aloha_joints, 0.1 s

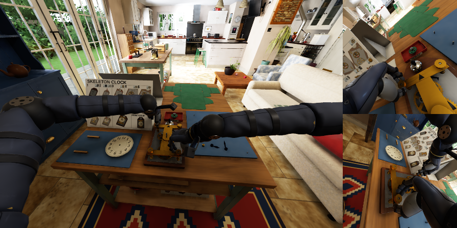R joints 107 34 -109 122 73 -44 40, 437 -6 82, 0 -1 -100, 54 84 -1, 29, tips 15 25 124, 24 69 126, 7 69 125, -10 40 64, -21 39 58. L joints 100 33 -104 98 61 -69 77, 613 114 83, 0 0 -100, -100 -6 0, 16, tips 16 -31 124, 24 -61 125, 6 -62 125, -10 -40 59, -21 -39 54. Torso joints 576. Base. Camera 137 5 509, 80 5 -60, 6 -100 0
[1.744, 0.573, -1.815, 1.714, 1.057, -1.202, 1.352, 0.17, 0.016, -0.031, 0.124, 0.024, -0.061, 0.125, 0.006, -0.062, 0.125, -0.010, -0.040, 0.059, -0.021, -0.039, 0.054, 1.863, 0.600, -1.910, 2.129, 1.276, -0.764, 0.693, 0.30, 0.015, 0.025, 0.124, 0.024, 0.069, 0.126, 0.007, 0.069, 0.125, -0.010, 0.040, 0.064, -0.021, 0.039, 0.058, 0.576, 0.000, 0.000, 0.000]

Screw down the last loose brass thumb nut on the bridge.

[1.726, 0.646, -1.794, 1.710, 1.139, -1.018, 0.999, 0.02, 0.017, -0.047, 0.118, 0.023, -0.053, 0.122, 0.006, -0.054, 0.122, -0.010, -0.041, 0.058, -0.021, -0.039, 0.053, 1.834, 0.620, -1.890, 2.035, 1.618, -0.688, 0.112, 0.30, 0.014, 0.025, 0.124, 0.024, 0.068, 0.126, 0.007, 0.069, 0.125, -0.010, 0.040, 0.065, -0.021, 0.039, 0.059, 0.576, 0.000, 0.000, 0.000]
